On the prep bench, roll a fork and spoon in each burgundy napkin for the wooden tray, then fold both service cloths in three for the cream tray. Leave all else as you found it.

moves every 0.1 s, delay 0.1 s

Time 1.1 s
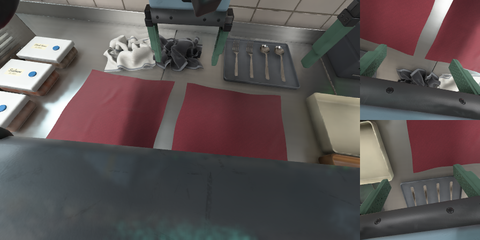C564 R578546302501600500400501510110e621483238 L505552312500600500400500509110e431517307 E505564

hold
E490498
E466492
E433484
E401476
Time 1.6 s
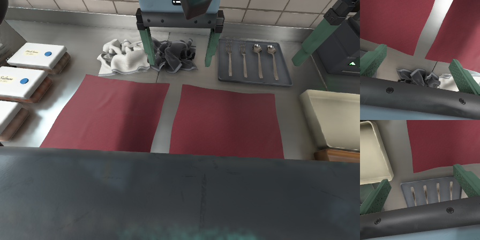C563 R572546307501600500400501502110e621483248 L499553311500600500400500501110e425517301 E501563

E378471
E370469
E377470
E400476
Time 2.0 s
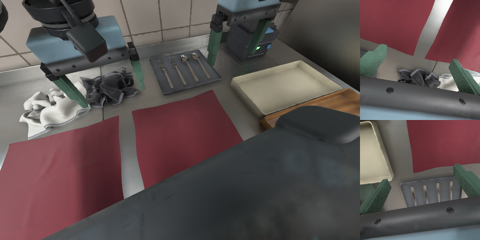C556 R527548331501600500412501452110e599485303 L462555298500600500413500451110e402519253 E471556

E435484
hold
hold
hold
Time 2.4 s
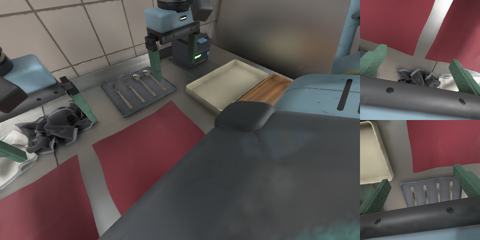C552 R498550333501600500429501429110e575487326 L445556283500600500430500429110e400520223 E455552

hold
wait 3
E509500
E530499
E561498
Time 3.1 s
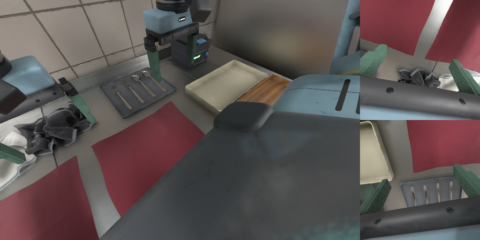C552 R500550333501600500428501430110e576487325 L445556284500600500429500430110e400520224 E455552

E593496
E620495
E640495
E652495
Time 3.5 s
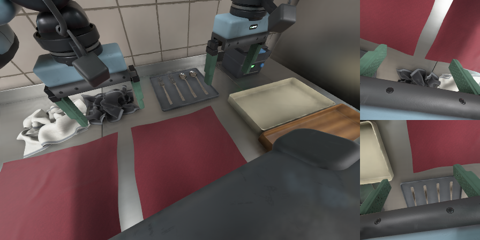C551 R540550325501600500406501465110e607487288 L471556302500600500407500464110e406520265 E479551

E653495
E645495
E627495
E601496
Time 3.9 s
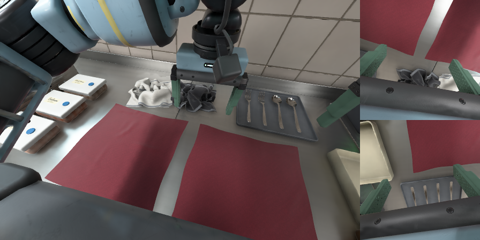C549 R590550281501600500404501530110e620487211 L521557306500600500404500529110e447521316 E517549

E568497
hold
hold
hold
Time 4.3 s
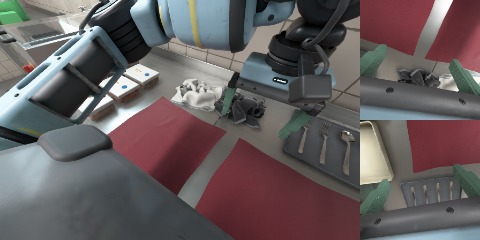C549 R600551254500600499417501556110e609488178 L541557297500600500416500555110e473521328 E533549

hold
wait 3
E495498
E477489
E448476
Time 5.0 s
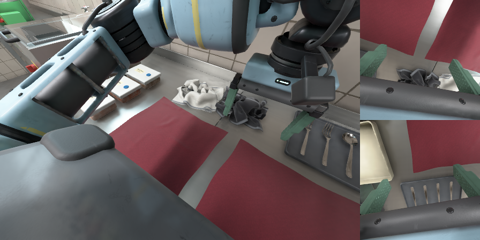C548 R600551253500600499417501556110e609488177 L541557297500600500417500555110e474521329 E534548

E415461
E386448
E365438
E353432
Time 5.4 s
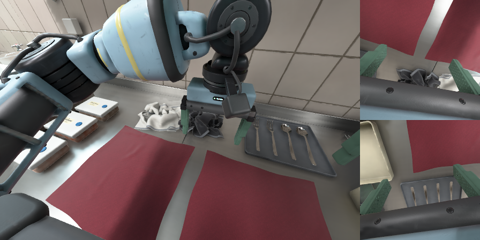C538 R585554286501600500402501521110e621491219 L514560305500600500402500521110e440525309 E512538

E351431
E360435
E379444
E407457
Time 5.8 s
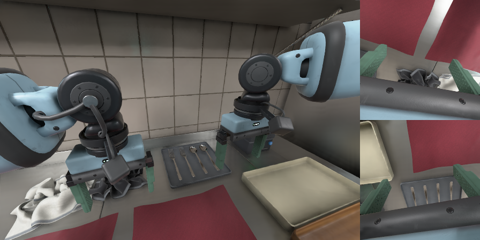C521 R534561323501600500409501459110e604498290 L467567296500600500409500458110e404531255 E475521

E441473
hold
hold
hold
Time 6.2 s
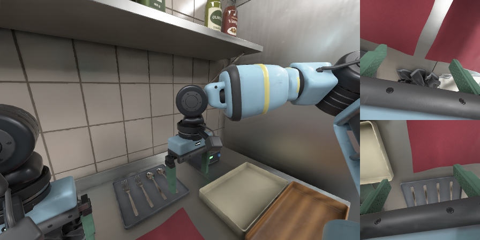C515 R509563328501600500422501437110e584500314 L450569285500600500423500436110e400534229 E461515

hold
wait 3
E507511
E523537
E543571
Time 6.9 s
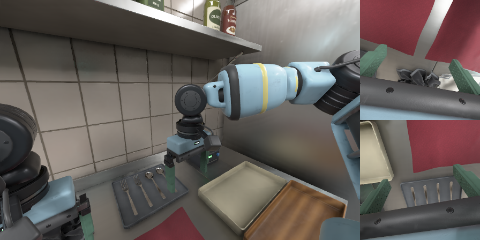C516 R509563328501600500422501437110e585500314 L451569285500600500423500437110e400533230 E461516

E561601
E571618
E570617
E559599
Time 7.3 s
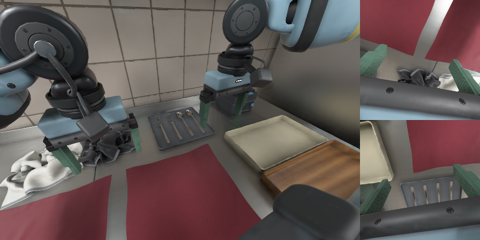C536 R531555326501600500410501456110e601492295 L464561296500600500411500455110e403525253 E473536

E540566
hold
hold
hold
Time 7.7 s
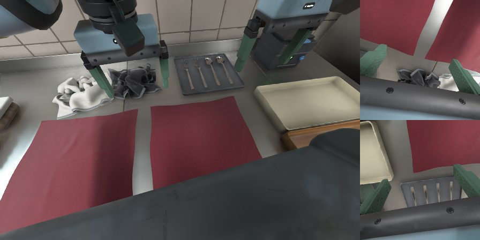C556 R550548322501600500403501475110e613485277 L479554306500600500403500474110e410519277 E485556

hold
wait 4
R502499501500501500500
R505498502501502501500
R508497503501503501500
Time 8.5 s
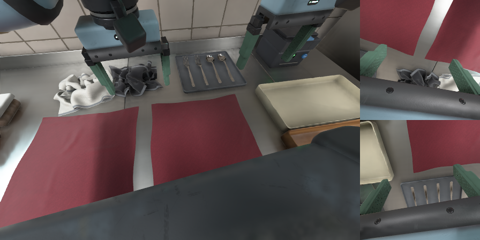C557 R551548321501600500403501477110e613485276 L480554307500600500403500475110e410518278 E486557

R510495504501504501500
R513494505502505502500e509501490
R516494505502506503500e511502488
R518493505502506503500e513504487
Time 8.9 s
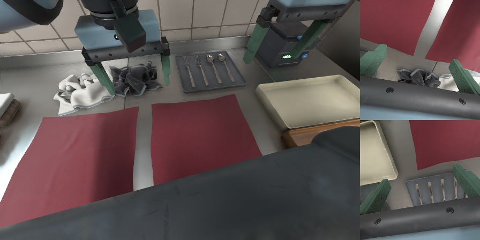C557 R556546323498600502402499482110e617486273 L480554307500600500403500475110e410518278 E486557

R521493506503507503500e515506487
R523493506503508504500e516508486
R524493505502509505500e517510485
R526494505502510505500e518513484
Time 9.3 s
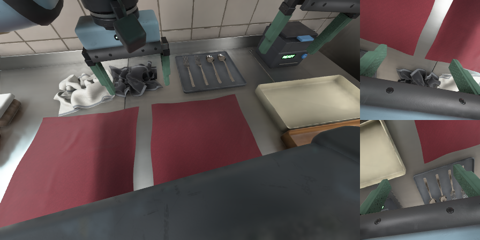C557 R565543326493600506400494493110e624489267 L480554307500600500403500475110e410518278 E486557

R527495505502510506500e519515484
R528497504502509507500e519517484
R527498503502509507500e519519485
R526501503501509507500e518522487
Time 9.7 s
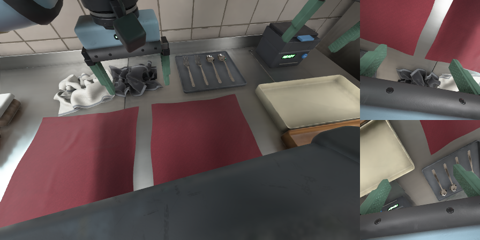C557 R577540327485598511402484508110e632496260 L480554307500600500403500475110e410518278 E486557

R525503503501509508500e517525488
R523506503500509509500e516527490
R520508503500508510500e515530493
R516510504499506510500
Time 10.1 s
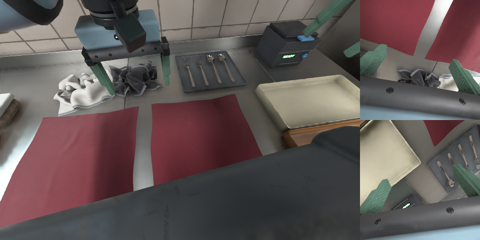C557 R588542329474595515407471521110e640507255 L480554307500600500403500475110e410518278 E486557

R511512505499505510500
R506514506499504510500e508532503
R502515507498502509500e506532506
R497515508498501509500e503533512
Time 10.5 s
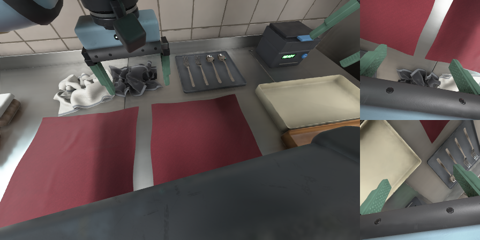C557 R594547331460590517415457529110e645521254 L480554307500600500403500475110e410518278 E486557

R491515509498500509500e501533515
R486514511498498508500
R481512512497497507500
R476511512497496506500e492524526
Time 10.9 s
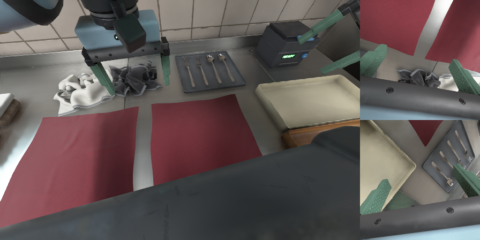C557 R590554335448584514421446530110e645535260 L480554307500600500403500475110e410518278 E486557

R472508512498495504500e490517526
R470505512499494503500e487512528
R469506511499493501500e486511527
R470508509499491498500e483506529
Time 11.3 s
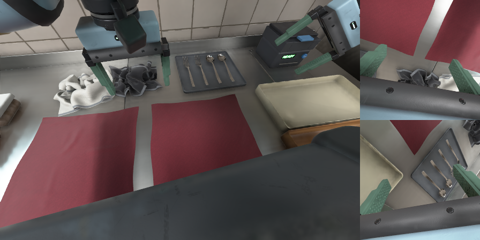C557 R578558340441581506423442526110e641544273 L480554307500600500403499475110e410518278 E486557

R472510508499490496500e483502527
R473510508500490495500e483498525
R474507507500490493500e480495527
R476504506501490492500e479491526
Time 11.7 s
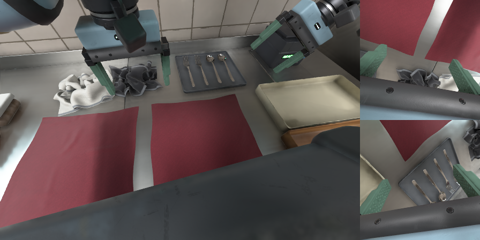C557 R566562344445584497417446515110e633545285 L480554307500600500403499475110e410518278 E486557

R477503506502491491500e480486523
R480501506502492490500e480484521
R482500505502492490500e480484519
R485498505503492490500e482482515
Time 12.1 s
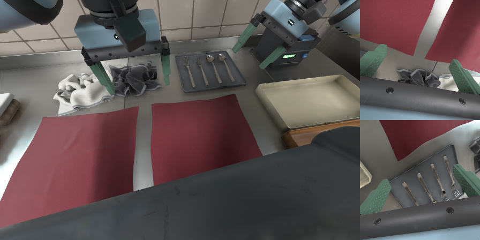C557 R556563347456590492410456503110e624540296 L480554307500600500403499475110e411518278 E486557

R487497505504493490500e483481513
R490496505504494490500e483482512
R492496505503495490500e484482509 Le500500500
R494494505503496490500e485479507
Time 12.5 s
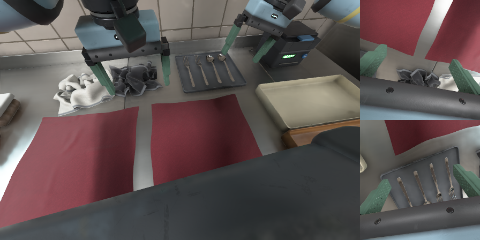C557 R550562349474596492404473490110e616532302 L480554307500600500403499475110e411518278 E486557

R496494504503497490500e487481505
R497493504504498492500e489484504
R498494504504498493500e490485503
R499494504503498493500e491487502
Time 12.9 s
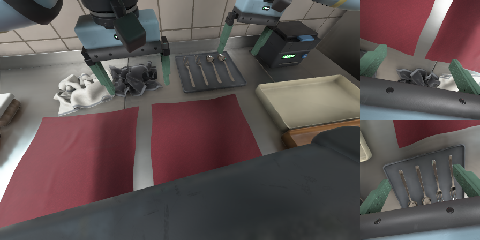C557 R548559351488599496402488484110e610524304 L480554307500600500403500475110e411518278 E486557

R500495503502498494500e492490502
R500495503502499495500e494492501
R501497502501500496500e495494501
R501498501501500498500e497494500
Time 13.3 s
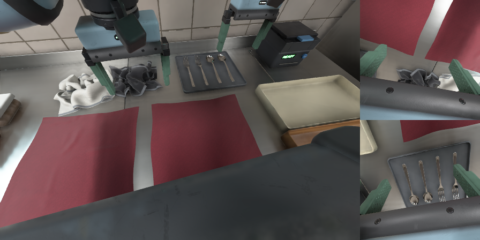C557 R547557353498600499402498481110e606519305 L480554307500600500403500475110e410518278 E486557

R500498501501499499500
hold
hold
R500501501500500500492
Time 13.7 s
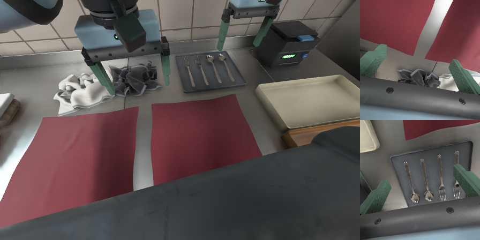C557 R548556353500600500402500480110e605517305 L480554307500600500403500475110e410518278 E486557

R499506505
R497511510500501500482
R497515514
R497518517500501500487
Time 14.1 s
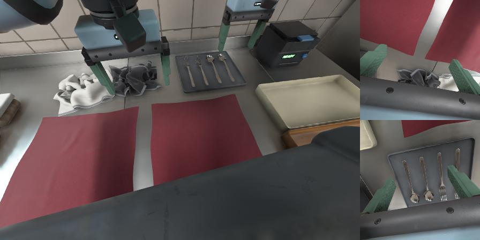C557 R547559356500600500402500481091e604518306 L480554307500600500403500475110e410518278 E486557

R496520519
R495521520500500500486
R495521521
R496522521500501500486
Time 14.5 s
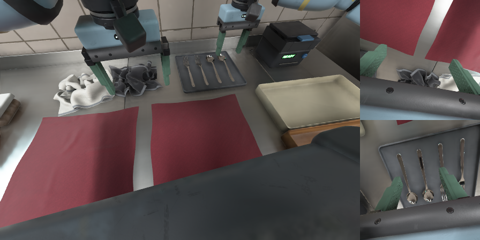C557 R545568365500600500402500482064e599522310 L480554307500600500403500475110e410518278 E486557

R495522521
R496521521501501500489
R496520519e486506506
R496518517500501500492
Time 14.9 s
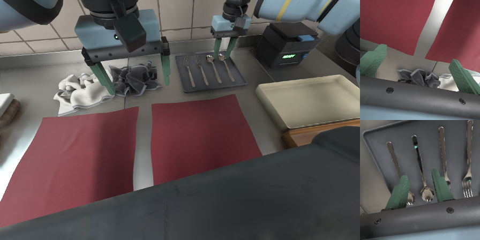C557 R543578374500600500401500483040e592527313 L480554307500600500403500475110e410518278 E486557

R496515515
R497513512
R499507507501500501500
hold
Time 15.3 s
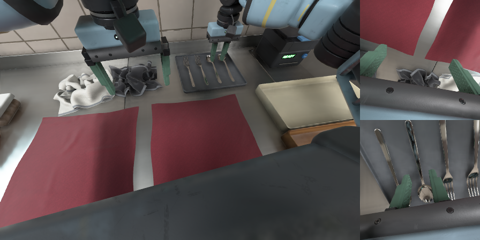C557 R542584380500600499401500484032e585530316 L480554307500600500403500475110e411518278 E486557

hold
hold
R499504502
R499509503
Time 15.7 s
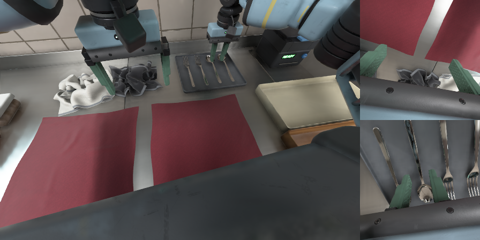C557 R542585380500600500401500484032e585530316 L480554307500600500403500475110e410518278 E486557

R499513504
R500513504
R500513503
R500512503
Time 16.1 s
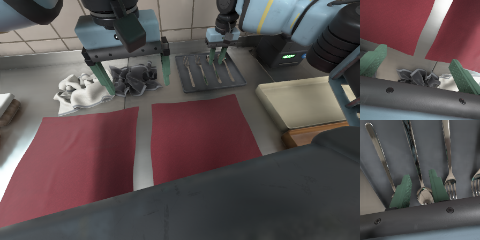C557 R542590382500600500401500484032e583533317 L480554307500600500403500475110e410518278 E486557

R499511502
R499510501
R500507501
R500505501
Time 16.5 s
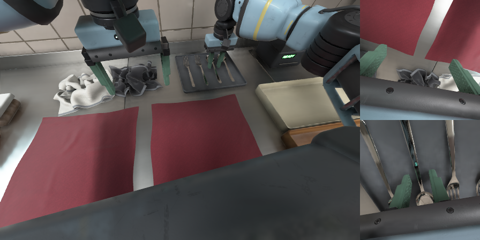C557 R542595382500600500401500484032e582536317 L480554307500600500403500475110e410518278 E486557

hold
hold
R500500499500500500468
hold
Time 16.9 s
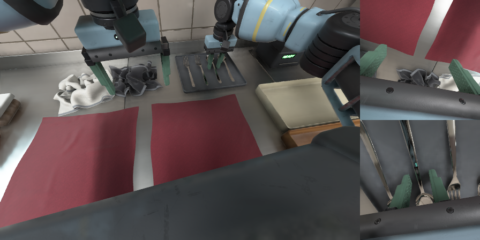C557 R542596383500600500401500484030e582536317 L480554307500600500403500475110e410518278 E486557

hold
hold
hold
hold
R500496500500499500500 L496501500500498500497
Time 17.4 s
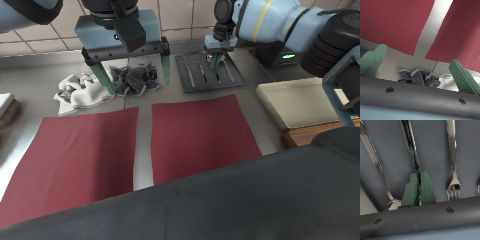C557 R542596382500600500401500484006e582536317 L480554307500600500403500475110e410518278 E486557

R500492500500498500500 L491502499500495500493e490496494
R500490500500498500500 L488503499500494500500e489492492
R500489499500497500500 L487502499500493500496e489493492
R500489498500497500500 L487502500500492500500e487497492
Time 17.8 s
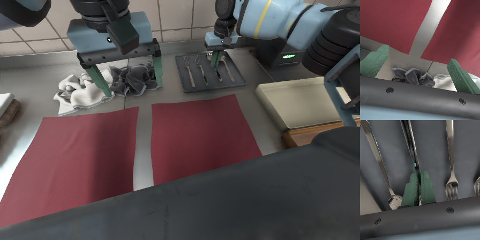C557 R542592382500600500402500481006e582535317 L476555306500600500405500468099e407516276 E486557

R500489497500497500500 L486503500500492500495
R500491497500495499500 L485504499500492500500
R500492496500492499500 L485504499500491500494
R498493492500488500500 L484504500500490500500
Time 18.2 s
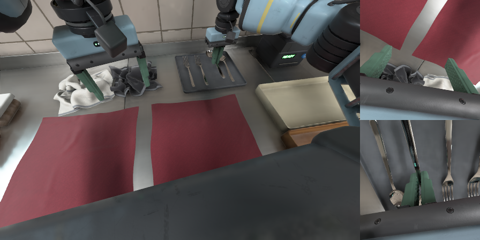C557 R542589381500600500403500475006e583533317 L470556306500600500409500458094e402516273 E486557

R497494487500486500500e510492497 L485504500500490500494
R496494482500485500500 L486505500500490500500
R494494478500484500500 L486505501500489500494
R492495474500483500500 L488505501500489500500
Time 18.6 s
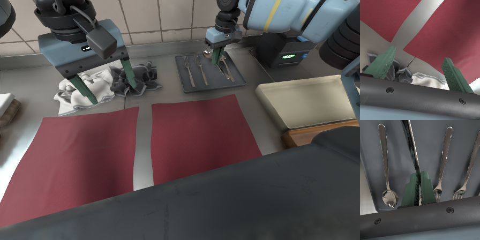C557 R540585375500600500412500453006e588530315 L463559306500600500418500443076e397518269 E486557

R491495470500483500500 L490505502500489500494
R490495467500482500500 L493505502500489500500
R489496466499482500500 L495505503500488500495
R488497466499482500500 L497506504500488500500
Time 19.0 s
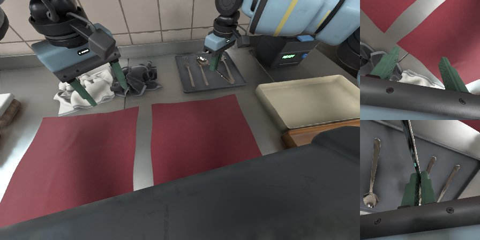C557 R536583361500600501427501431006e595529313 L459561307500600500429500429065e393519267 E486557

R488498467499482500500e508496497 L499506504500488500496
R489499469500482500500e506495497 L499506504500487500500e501498500
R490500470500483500500 L499506504500487500496
R489501469499483500500 L499506504500488500500
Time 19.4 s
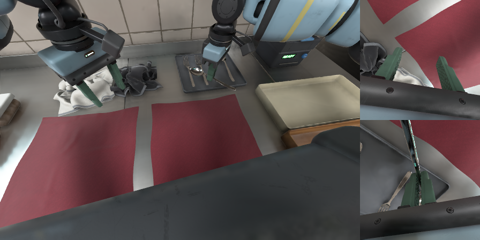C557 R530583347500600501449501414006e598528311 L458563309500600500445500417057e393519267 E486557

R488502467499484500500 L500506505500488500495
R488504466500484500500 L500506505500487500500
R488505466500484500500 L500506504500488500496
R488506468500485500500e496499502 L500506504500488500500
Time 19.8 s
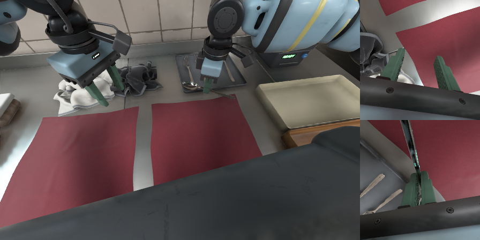C557 R525584332500600500472500404006e599528311 L458566311500600500462500408048e394520268 E486557

R488506470499485500500e494498502 L500507504500488500496
R489507473499485500500 L500507504500488500500
R491508477500486500500 L501506504500489500497
R493507482500486500500 L501506504500489500500
